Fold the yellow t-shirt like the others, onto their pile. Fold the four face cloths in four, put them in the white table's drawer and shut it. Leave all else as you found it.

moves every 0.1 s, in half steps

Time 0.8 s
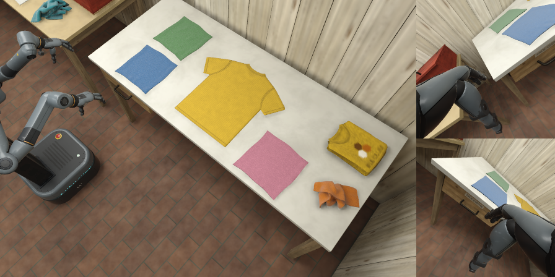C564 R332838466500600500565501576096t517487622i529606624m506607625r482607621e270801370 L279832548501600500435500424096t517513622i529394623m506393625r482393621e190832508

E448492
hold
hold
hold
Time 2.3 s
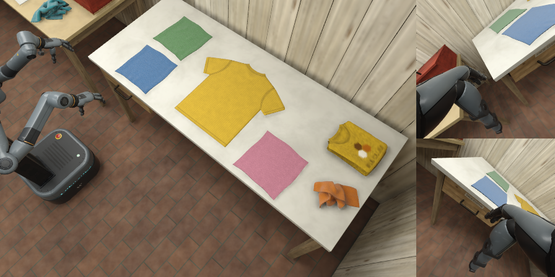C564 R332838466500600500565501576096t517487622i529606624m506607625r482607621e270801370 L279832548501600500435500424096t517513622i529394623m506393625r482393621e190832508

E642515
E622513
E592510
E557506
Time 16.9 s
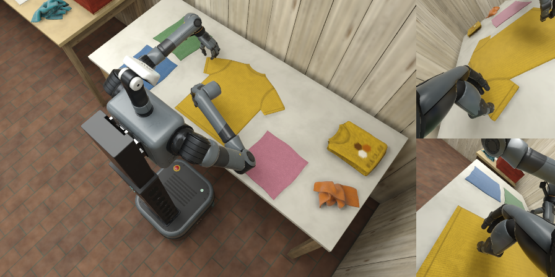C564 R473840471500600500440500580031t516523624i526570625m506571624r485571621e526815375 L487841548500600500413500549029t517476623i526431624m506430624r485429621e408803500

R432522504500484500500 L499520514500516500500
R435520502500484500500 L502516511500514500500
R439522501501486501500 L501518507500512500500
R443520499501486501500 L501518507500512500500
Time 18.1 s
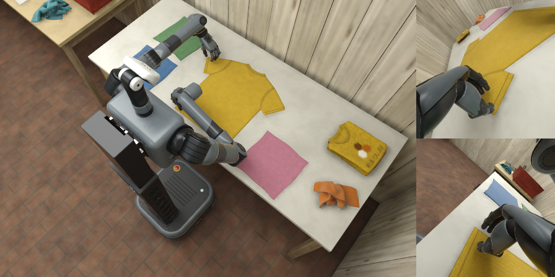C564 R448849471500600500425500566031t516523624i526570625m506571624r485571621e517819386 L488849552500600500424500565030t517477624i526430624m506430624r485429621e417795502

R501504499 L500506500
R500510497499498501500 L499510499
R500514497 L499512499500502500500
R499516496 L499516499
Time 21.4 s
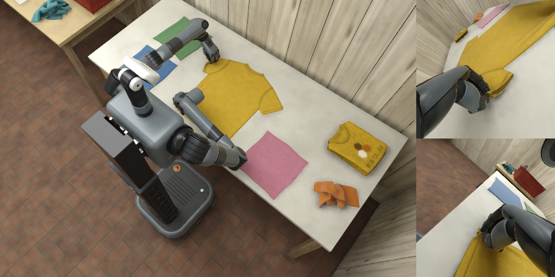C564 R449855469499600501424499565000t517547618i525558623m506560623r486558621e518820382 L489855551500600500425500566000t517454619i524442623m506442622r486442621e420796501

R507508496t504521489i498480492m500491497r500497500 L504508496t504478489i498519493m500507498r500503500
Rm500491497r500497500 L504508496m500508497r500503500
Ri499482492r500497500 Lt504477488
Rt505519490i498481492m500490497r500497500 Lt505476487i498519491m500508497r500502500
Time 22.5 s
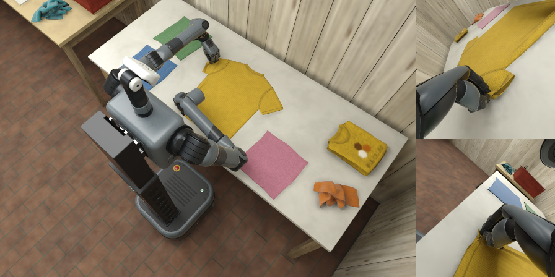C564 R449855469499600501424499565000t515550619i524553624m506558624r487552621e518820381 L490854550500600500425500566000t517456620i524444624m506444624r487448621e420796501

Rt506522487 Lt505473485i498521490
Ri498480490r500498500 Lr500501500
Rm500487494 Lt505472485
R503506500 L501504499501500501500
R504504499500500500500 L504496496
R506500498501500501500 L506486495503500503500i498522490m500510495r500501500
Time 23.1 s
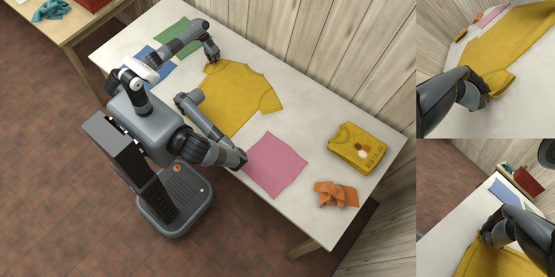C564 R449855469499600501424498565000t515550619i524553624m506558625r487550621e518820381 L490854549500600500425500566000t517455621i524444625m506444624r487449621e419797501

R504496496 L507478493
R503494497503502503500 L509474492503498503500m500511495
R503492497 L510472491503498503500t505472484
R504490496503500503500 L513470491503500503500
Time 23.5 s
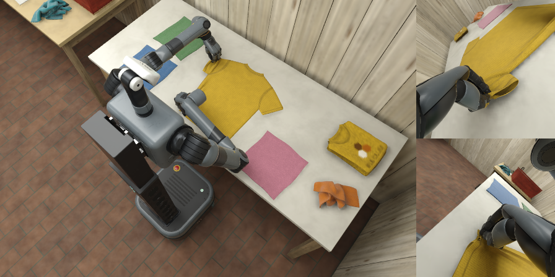C564 R450853468497600503425496566000t515550619i524552624m506558625r487550621e519820379 L492848548497600503424496565000t517455621i524444625m506444624r487450621e418798501

R504490496504500504500 L515470490503500503500t505471484
R506490495504500504500 L516468485503500503500
R506488495504500504500 L518466481503500503500
R507486493505500506500 L522466480503500503500i498523489r500501500
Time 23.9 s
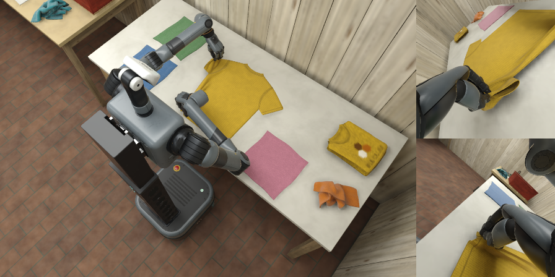C564 R452851467493600506425491565000t515550619i524552624m506558625r487550621e520820376 L496841545495600505424493565000t517455621i524444625m506444624r487450621e419797501

R507488493505500506500 L527468479501500504500
R509488492505500506500 L530470476502500506500
R510490491505500506500 L528470475504500504500
R510490491505500506500 L530472473504500504500
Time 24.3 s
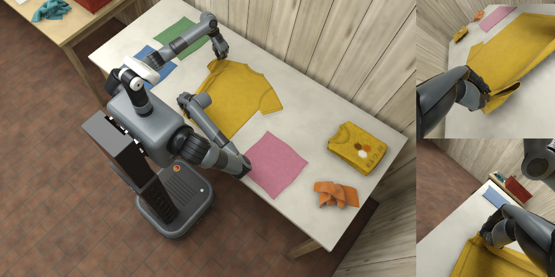C564 R453849466489599509425486565000t515550619i524552624m506558625r487550621e522819371 L501835540492599507425489565000t517455621i524444625m506444624r487451621e422796500

R509490492505500506500 L533474471504500504500
R510492491505500506500 L536478468504500504500
R512492489505500506500 L539482468503500503500
R509494492504500504500 L530488476503500503500
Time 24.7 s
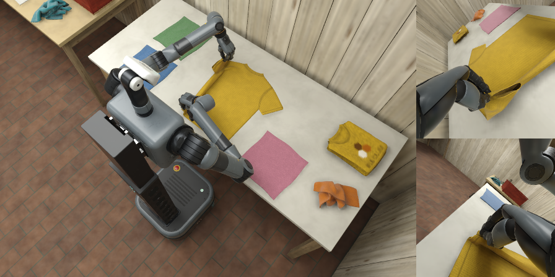C564 R456847464484598514426479564000t515550619i524552624m506558625r487550621e524818366 L510830533488599510425485565000t517455621i524444625m506444624r487451621e427794499

L512494489
L501498499
hold
hold
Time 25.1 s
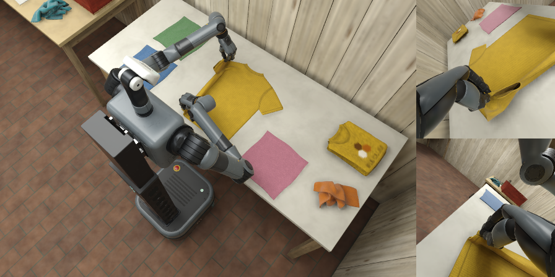C564 R456846464484598514426479564000t515550619i524552624m506558625r487550621e524817365 L510830533488599510425484564000t517455621i524444625m506444624r487451621e428794498

hold
R501500499
hold
hold
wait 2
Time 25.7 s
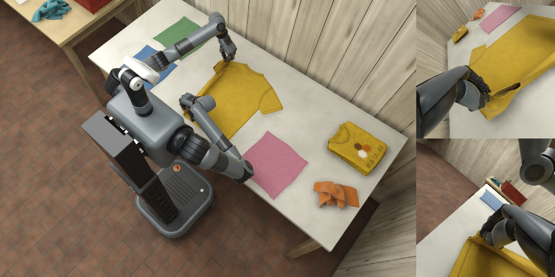C564 R456846464484598514426479564000t515550619i524552624m506558625r487550621e524817365 L510830533488599510425484564000t517455621i524444625m506444624r487451621e428794498

R504498496503500503500 L516498485501500501500
R510498491505500506500 L533494471503500503500
R513498488507500507500 L542496463504500504500
R513500488507500507500 L542500463504500504500
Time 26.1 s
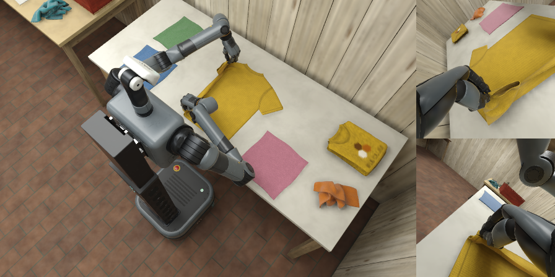C564 R457846462480597517427474563000t515550619i524552624m506558625r487550621e525816361 L516829528486598512425482564000t517455621i524444625m506444624r487451621e432793497

R512500489505500506500 L540504464504500504500
R512500489505500506500 L539508468504500504500
R513502491505500506500 L537512470505500503500
R512504492505500506500 L534518469505500503500
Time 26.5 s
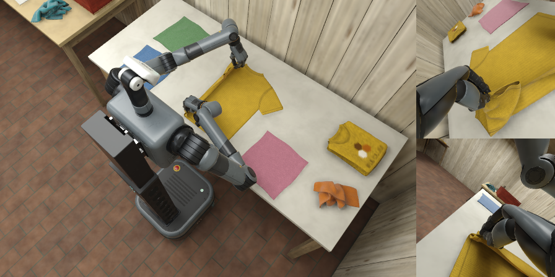C564 R460846460476595521428468562000t515550619i524552624m506558625r487550621e526814356 L524831521482597515426477563000t517455621i524444625m506444624r487451621e439791493

R510506491505500506500 L534522469503500503500
R510506491505500506500 L531524472503500503500
R509508492505500506500 L528526475504500504500
R507508493505500506500 L525526477504500504500
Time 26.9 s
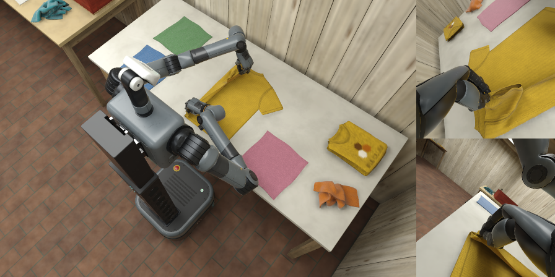C564 R462847459472593524430463561000t515550619i524552624m506558625r487550621e527812351 L530835515480596517427474563000t517455621i524444625m506444624r487451621e445789489

R507508493505500506500 L524528482504500502500
R509508495505500506500 L522528483504500502500
R506510495504500504500 L518530484503500503500
R504510496504500504500 L515528487503500503500
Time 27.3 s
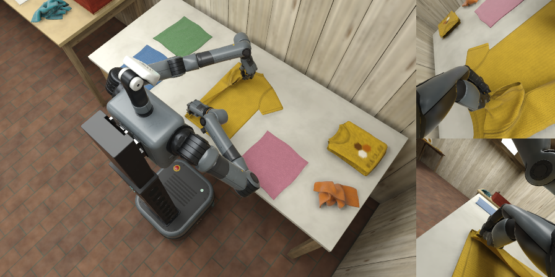C564 R463849457468590528432457559000t515550619i524552624m506558625r487550621e528810349 L535842511477595520428470562000t517455621i524444625m506444624r487451621e450786484

R503508497504500504500 L513528488503500503500
R504508496504500504500 L512526489
R504508496 L510526491503500503500
R503508497503500503500 L511524488503502503500e526472475
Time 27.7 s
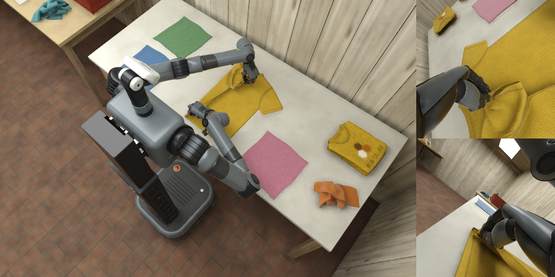C564 R464851457465589530433453558000t515550619i524552624m506558625r487550621e529809347 L538848509475594521428467562000t517455621i524444625m506444624r487451621e456782479

R501506499503500503500 L510522481501504501500e522472486
R501506499503500503500 L505518490501502501500e515468492
L498510507503498500500e513474497
L498502513501496499500e504486499
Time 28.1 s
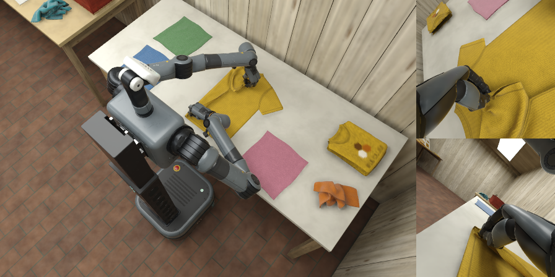C564 R464852456463587532434451557000t515550619i524552624m506558625r487550621e529809346 L539852507473594523430465562000t516455621i524444625m506444624r487451621e460776476

hold
L499500501
hold
hold
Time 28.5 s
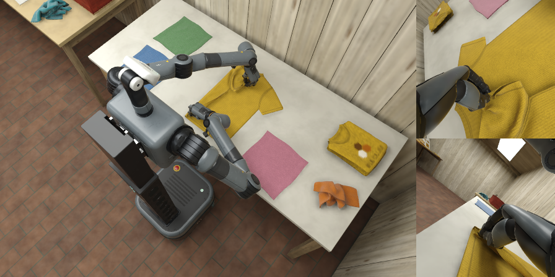C564 R464852457463587532434451557000t515550619i524552624m506558625r487550621e529809347 L539852507474594523429465561000t516455621i524444625m506444624r487451621e460776476

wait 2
R501498499t506522488i499482491 L500498500
R504496496t505514493i499487494m500490496r500502500 L500494500t504480490i499517492m500508496r500498500e497502511
R506494495t503495502i500502499m500500499r499508500 L503492500t501500499i500503498m500499499r499492500e495498510
R507494493t501475505i501512500m500511500r498521501 L503494500t500519503i501488500m500488500r498480501e500496503
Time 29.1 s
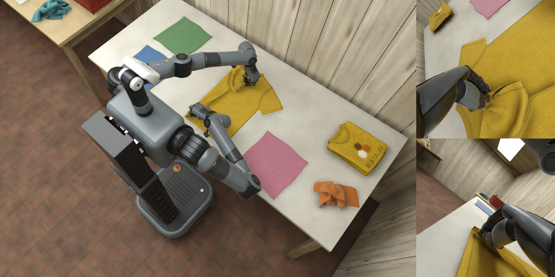C564 R465851456463587532434451557000t515549619i524554624m506558625r487554621e529808346 L539851507474594523429465561000t516456621i524443625m506443624r487446621e459776477

R509494492t501471505i502517501m500514500r499516500 L501494501t500524503i501485500m500485500r499484500e498498504
R509494492t502474503r499509499 L500494500t501524503i502484500m500486501e494500511
Rt501489501i501509501m500505500r500505499 Lt500510501i501493500m500494501r499494499
Rt501498500 Lt500502500i500499500m500499500
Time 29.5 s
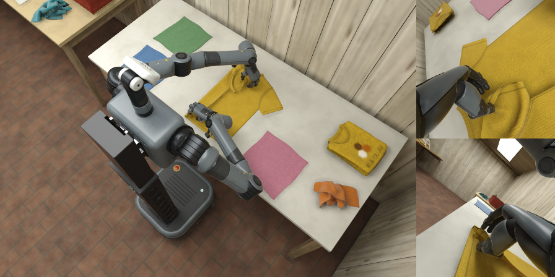C564 R467850455463587532434451557033t517521624i526570625m506571625r485569621e530806344 L539850508474594523429465561034t517479624i526428625m506428625r485431621e458775479

Rt500501500 L500498500
hold
Lt500499500
hold
hold
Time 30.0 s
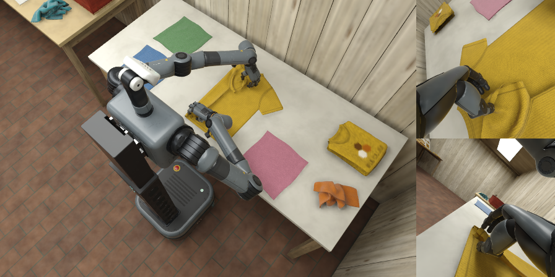C564 R467850455463587532434451557032t517523624i526571625m506571625r485571621e530806344 L539850508474594523429465561031t517477624i526429625m506429624r485429621e458775479

R506496492499500499500 L502494496497500497500
R514490485496500496500 L502488493495500494500
R519488483495500494500 L499484493493500493500
R522486483493500493500 L498482491492500491500
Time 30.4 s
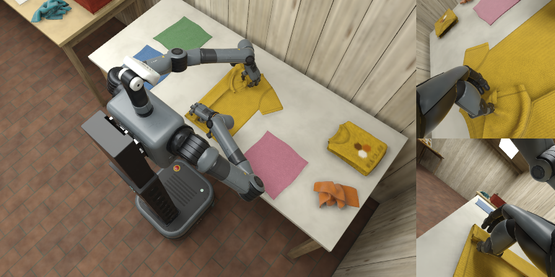C564 R470848452466589530433455558032t517523624i526571625m506571625r485571621e532804342 L540847506478596519428471563031t517477624i526429625m506429624r485429621e454776486

R524484482492500491500 L495478491492500491500
R522480483491500490500 L492476491492500491500
R524478484489500488500 L491476492492500491500
R523476487488500487500 L489476491492500491500
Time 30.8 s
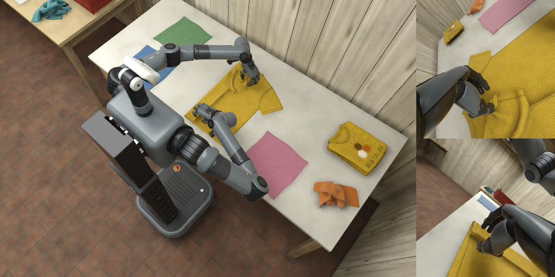C564 R475844448474594523429465561032t517523624i526571625m506571625r485571621e535798340 L538842504485598514426479564031t517477624i526429625m506429624r485429621e445777494

R525476492488500487500 L489476491492500491500
R524476494488500487500e508492503 L489478491491500492500
R520476496489500488500e473538497 L489480491491500492500
R517478498491500490500e442580495 L489482491493500493500
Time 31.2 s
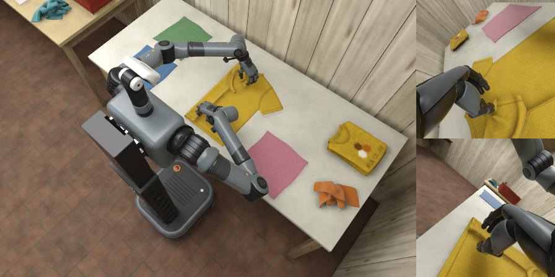C564 R481839446483597515426477564032t517523624i526571625m506571625r485571621e535798340 L536838502491599508425488565031t517477624i526429625m506429624r485429621e438778499

R516482500492500491500e439580503 L491484492495500494500
R514486501493500493500e455556510 L492486494496500496500
R510492502496500496500e478528509
L499500499
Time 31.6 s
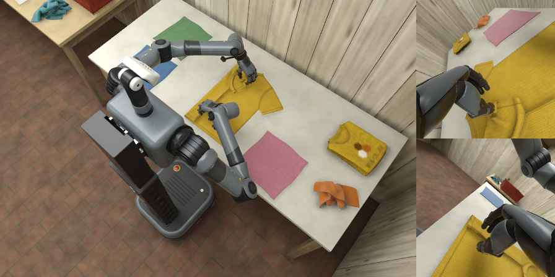C564 R483837446487598512426482564032t517523624i526571625m506571625r485571621e525810341 L535836501493600506425491565031t517477624i526429625m506429624r485429621e435779502

hold
hold
R516498494499500499500 L492498497499500499500
R536496489 L482498495m500501500
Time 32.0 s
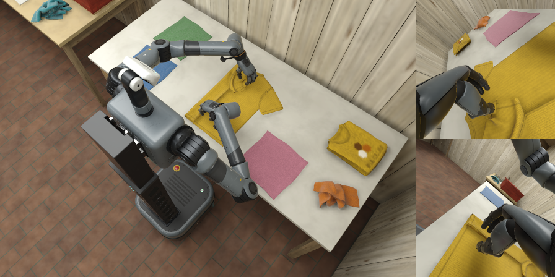C564 R486837446488599511425483565032t517523624i526571625m506571625r485571621e526810341 L534835500494600505425492565031t517477624i526429625m506429624r485429621e434779502

R549496489497500497500 L476498492497500497500e471498518
R554498489496500496500 L475496487497500497500t500499500i500501500r500501500e465500518
R559496491496500496500 L471496483497500497500
R564496491496500496500 L469498480497500497500
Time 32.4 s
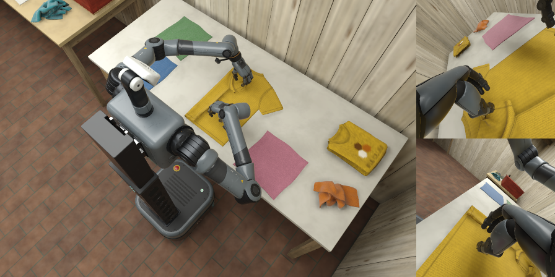C564 R498836443490599509425487565032t517523624i526571625m506571625r485571621e528805338 L528835497496600504425495565030t517476624i526430625m506430624r485430621e426780506

R568496493496500496500 L469498474495500497500
R574498496496500496500 L466498468495500497500t500499500
R578498498496500496500 L465498464496500496500i500501500m500501500
R581498501495500494500 L461500459496500496500
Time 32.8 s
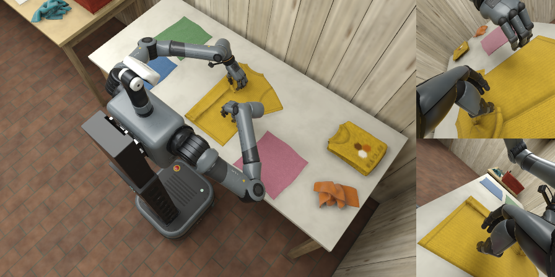C564 R514836442493600506425491565032t517523624i526571625m506571625r485571621e532801338 L521834490499600501424499565028t517476624i526431625m506430624r485430621e417782509

R583498506495500494500 L460500452
R587500511 L459500445
R593502514497502497500 L462504433e467502505
R594502518496500496500 L462506421e474500504
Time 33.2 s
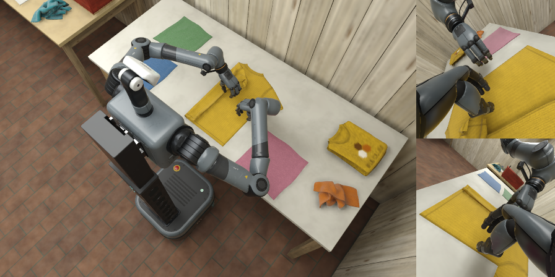C564 R531836444496600503425495566032t517523624i526571625m506571625r485571621e536798343 L513835479500600500424500565028t517476624i526431625m506431624r485430621e408783510

R593502524496500496500 L464506414e479508500
R590502529496500496500 L466508410
R583504533 L470508412
R574506536498500494500 L475510415
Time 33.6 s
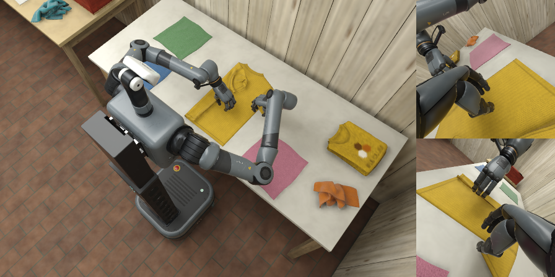C564 R553837451498600500424499565032t517523624i526571625m506571625r485571621e541796355 L505836458500600500424500565028t517476624i526431625m506431624r485430621e405786510

R567508537 L479512419
R559512539 L485514423
R553518539 L490520426
R550522538 L494524427
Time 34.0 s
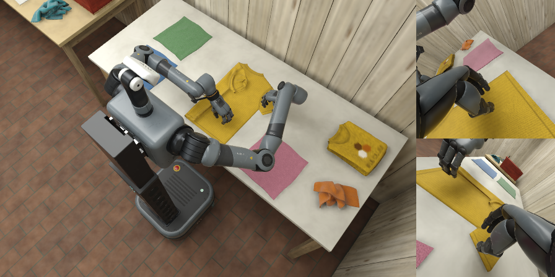C564 R566840460500600500424500565032t517523624i526571625m506571625r485571621e543795369 L502840441500600500424500565028t517476624i526431625m506431624r485430621e408792506

R545526535 L500526433
R541528534 L501526435
R535528530 L504526441
R531526529500500500500 L505526445
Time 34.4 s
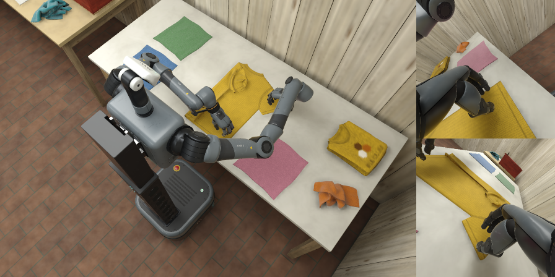C564 R574846467500600500424500565032t517523624i526571625m506571625r485571621e542793382 L503846428500600500424500565028t517476624i526431625m506431624r485430621e414800501

R527524527 L506524452
R521522524 L505520461
R512512513 L503512476
hold
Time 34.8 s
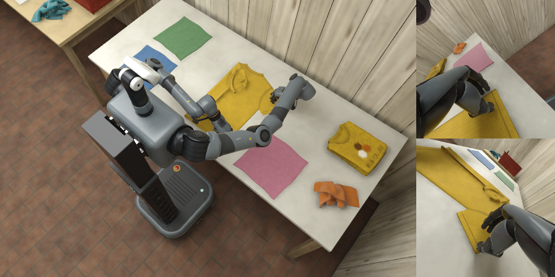C564 R578849471500600500424500565032t517523624i526571625m506571625r485571621e541789393 L504849421500600500424500565028t517476624i526431625m506431624r485430621e418804496

hold
hold
R500506500 L500504500
R500512500 L500510500
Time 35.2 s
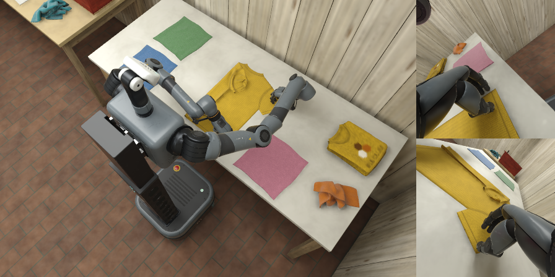C564 R578850471500600500424500565032t517523624i526571625m506571625r485571621e541789393 L504850421500600500424500565028t517476624i526431625m506431624r485430621e418804496

R501514499500502500500 L499514499
R501516499 L499514499
R500514497 L499514499
R500512497 L499512499
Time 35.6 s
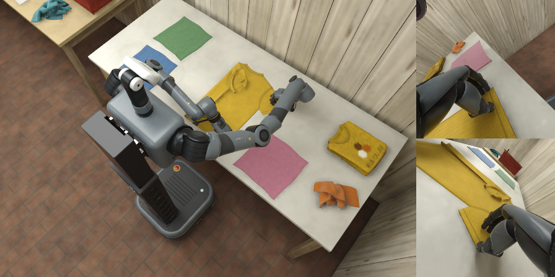C564 R578853470500600500425500566032t517523624i526571625m506571625r485571621e540790394 L503853421500600500424500565028t517476624i526431625m506431624r485430621e417805495

hold
R500502500
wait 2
L500500500
R500502500 L500502500
R500506500 L500506500
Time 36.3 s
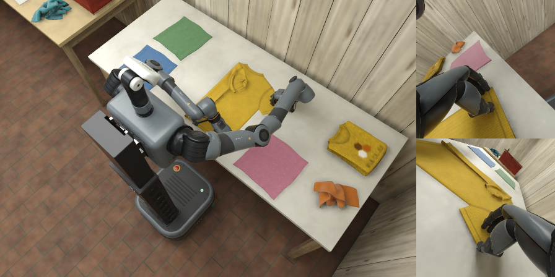C564 R579854470500600500425500566032t517523624i526571625m506571625r485571621e540790394 L503854421500600500424500565028t517476624i526431625m506431624r485430621e417806495

R499506501 L500506500
R499506501 L500506500
R500506500 L500508500
R500508500
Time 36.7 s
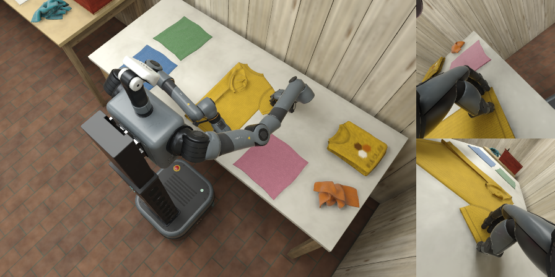C564 R578855470500600500425500566032t517523624i526570625m506571625r485571621e540790395 L504854420500600500424500565028t517476624i525431625m506431624r485430621e417806495

R500508500
hold
Rt500501500 Li500499500
Rm500499500 L500506500500502500500
hold
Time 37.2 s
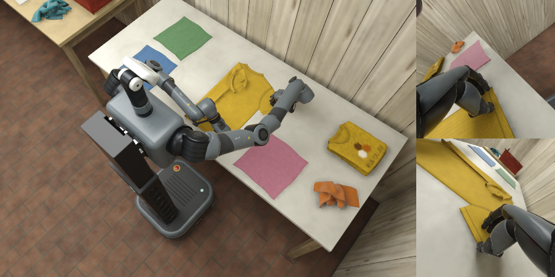C564 R578855470500600500425500566032t517522624i526570625m506571625r485571621e539790395 L503854420500600500425500566028t517476624i526431625m506431624r485430621e417806495

L500506500500500500500t500500499
hold
Ri500501499
Rt500503500i500498500m500498500r500498500 L500506503t500498500i500502500m500502500r500502500
R499508501t501507499i500496499r501494500 L498506504t500495500m500501500r501506500
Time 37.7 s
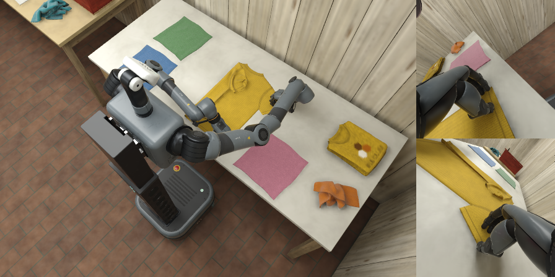C564 R578855470500600500425500566031t517523624i526570624m506570624r485571621e540790395 L503854420501600500425500566028t517476623i526431625m506431624r485430621e417806495

Rt501516497i499491499m500496499 L494506505t501484497i499509498m500504499
R497508503t503527491i499485495m500493497r500495500 L493506507t503472491i499516495m500508497r500505500
R496506504t504532487i498481494m500490497r500497500 L494506508t504467486i498520493m500511496r500504500
Rt503525488i499484494m500491497r500496500 L495506507t503475488i499515494m500510497r500504500
